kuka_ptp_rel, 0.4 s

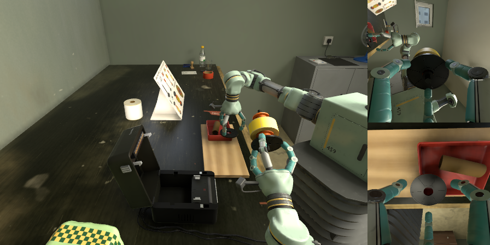R joints 110 87 -93 129 -125 129 -41, 307 -419 905, 0 0 -100, -79 -62 0, 99, tips 0 -58 147, 50 29 147, -50 28 147. L joints 45 17 -29 100 -58 72 -48, 421 -25 1080, -34 -84 42, 60 15 79, 80, tips 0 46 147, 42 -26 146, -42 -26 147. Torso joints 236. Base. Camera 824 402 1456, -28 -83 -48, -94 33 -1

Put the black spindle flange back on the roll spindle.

R: PTP_REL {A1 -1.79, A2 0.37, A3 -0.58, A4 0.53, A5 0.08, A6 -2.80, A7 1.57}
R: GRIP(99.6)
L: GRIP(65.2)
